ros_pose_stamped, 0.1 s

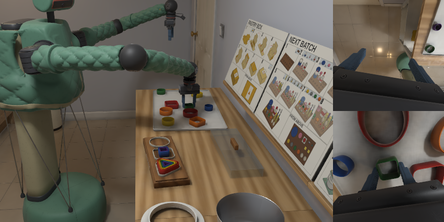R 808 49 28, 0 -1 -100, -95 -31 0, 50. L 630 609 314, 0 0 -100, 0 -100 0, 110. Base. Camera 930 -1704 704, -13 92 -38, 99 14 0
right_pose: {position: {x: 0.8078, y: 0.0489, z: 0.0276}, orientation: {x: 0.809, y: -0.588, z: 0.002, w: 0.003}}
right_gripper: {position: 0.0498}
left_pose: {position: {x: 0.6301, y: 0.6086, z: 0.3144}, orientation: {x: -1.000, y: -0.001, z: 0.001, w: 0.000}}
left_gripper: {position: 0.1100}
base: {forward: 0.0000, left: 0.0000, turn_left: 0.000}

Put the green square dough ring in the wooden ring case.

right_pose: {position: {x: 0.8080, y: 0.0486, z: 0.0329}, orientation: {x: 0.809, y: -0.588, z: 0.003, w: 0.002}}
right_gripper: {position: 0.0403}
left_pose: {position: {x: 0.6302, y: 0.6086, z: 0.3144}, orientation: {x: -1.000, y: -0.001, z: 0.001, w: 0.000}}
